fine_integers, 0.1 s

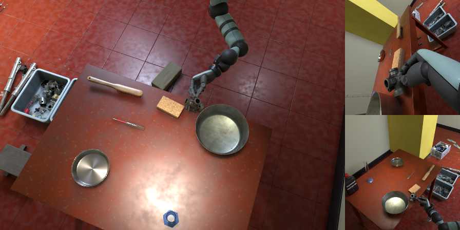R 513 78 44, 99 14 -2, 12 -91 -40, 0, tips 15 42 124, 21 49 124, 5 56 126, -12 43 56, -28 40 51. Base. Camera 1048 161 1087, -36 -13 -92, -35 94 1
51274,7781,4416,-19865,2782,-18935,0,1504,4160,12374,2061,4904,12353,500,5631,12622,-1179,4300,5579,-2766,3978,5094,0,0,0

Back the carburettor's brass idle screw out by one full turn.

51224,7889,4416,-20958,79,-20741,0,1942,7502,10528,1961,3506,11653,500,3343,11235,-1167,4281,5575,-2727,3913,5146,8,-3,1
